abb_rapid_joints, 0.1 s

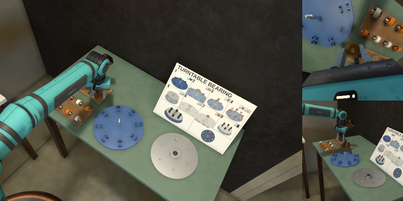R joints -10 6 97 1 77 -32, 707 115 919, 0 1 -100, -66 75 1, 41. Camera 246 -393 1847, 53 26 -81, 60 -79 14
MoveAbsJ [-9.8,6.1,97.0,0.7,76.5,-31.9], vmax, fine, tool0;
g_MoveTo 40.9;

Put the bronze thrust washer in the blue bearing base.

MoveAbsJ [-4.4,5.0,98.4,0.4,76.4,-37.3], vmax, fine, tool0;
g_MoveTo 31.1;
